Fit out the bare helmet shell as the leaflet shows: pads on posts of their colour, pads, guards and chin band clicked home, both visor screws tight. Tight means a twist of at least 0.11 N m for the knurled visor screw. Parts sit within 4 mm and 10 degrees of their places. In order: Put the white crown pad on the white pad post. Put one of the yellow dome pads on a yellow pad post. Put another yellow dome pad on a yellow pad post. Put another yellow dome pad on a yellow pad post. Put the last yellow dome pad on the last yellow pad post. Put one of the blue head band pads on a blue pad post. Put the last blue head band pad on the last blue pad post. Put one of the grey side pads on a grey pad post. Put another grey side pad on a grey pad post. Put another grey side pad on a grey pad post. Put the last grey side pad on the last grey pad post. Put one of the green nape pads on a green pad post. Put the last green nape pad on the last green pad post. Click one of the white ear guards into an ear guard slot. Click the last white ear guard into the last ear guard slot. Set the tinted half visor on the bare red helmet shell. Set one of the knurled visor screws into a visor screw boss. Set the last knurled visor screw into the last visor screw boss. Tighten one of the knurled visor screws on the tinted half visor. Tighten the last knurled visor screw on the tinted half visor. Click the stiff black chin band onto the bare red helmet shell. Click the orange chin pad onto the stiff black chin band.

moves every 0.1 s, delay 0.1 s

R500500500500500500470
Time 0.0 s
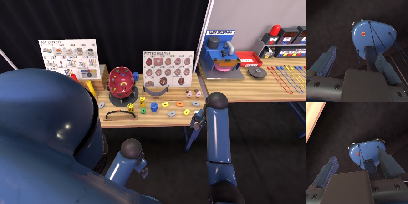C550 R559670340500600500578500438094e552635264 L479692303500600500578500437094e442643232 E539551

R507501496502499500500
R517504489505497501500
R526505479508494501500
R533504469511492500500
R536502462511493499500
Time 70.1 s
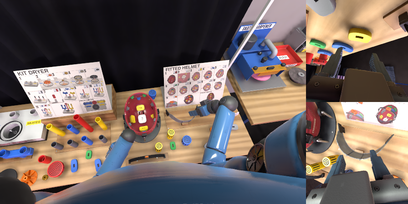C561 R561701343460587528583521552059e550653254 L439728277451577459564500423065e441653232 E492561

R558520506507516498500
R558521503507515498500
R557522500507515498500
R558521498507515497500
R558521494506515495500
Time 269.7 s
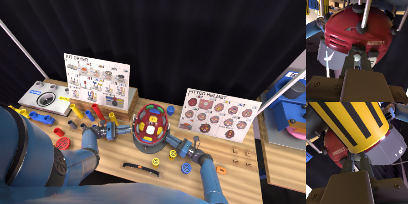C556 R519711329418505557447455428017e555654237 L464709342599506516484500599016e434649282 E514556

L505500499
L505500498502501501500
L505500498512502502500
L505500498522502503500
L505501497526503504500
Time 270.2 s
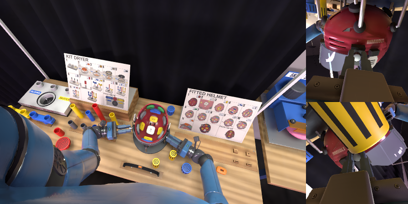C556 R520711329419506558446455429017e555654237 L465708342599506516485488598016e435650282 E514556

L505501497525503504500
L503501497516502503500
L502501497
L501501497
L500500497
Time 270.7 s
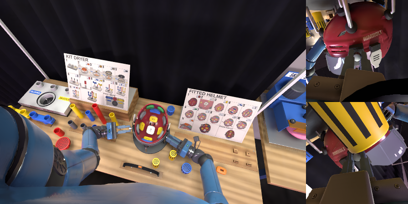C556 R520711329418506558446455428017e555654237 L465708342599506516488460591016e435650282 E514556

L500500498
L500500498
hold
hold
L500501499478499497500
L500502499459498494500
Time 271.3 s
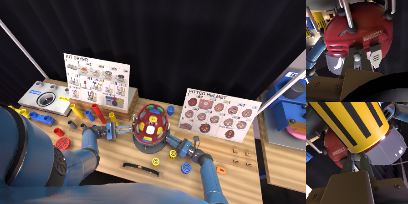C556 R519711329418506557447455428017e555654237 L464708342599506516488460591016e434650282 E514556

L500501499470499495500
hold
L501501500
L503501500500500501500
L504501500
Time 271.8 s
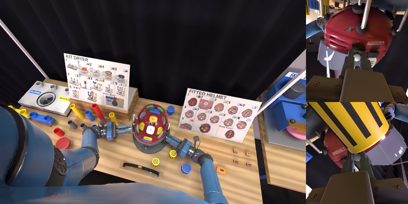C556 R519711329418506558446455428017e555654237 L464709342599505515485500599016e434649284 E514556

L506501499502500500500
L506501499512501502500
L505501498522502504500
L505501498526503505500
L505501498525503505500
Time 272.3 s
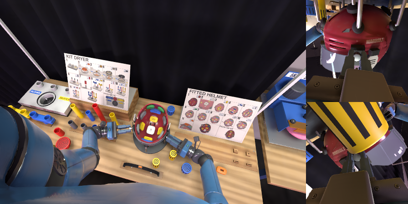C556 R520711329419506558446455429017e555654237 L465709343599505516485483597016e435649283 E514556

L503501498516502503500
L502502497
L501501497
L500501498
hold
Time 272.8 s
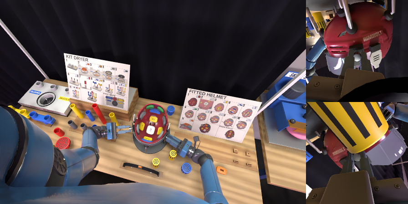C556 R519711329419506558446455428017e555654237 L465709342599505516488460591016e434649283 E514556

L500500499
hold
hold
L500499499478499497500
L500498499459498494500
L500498499470498495500
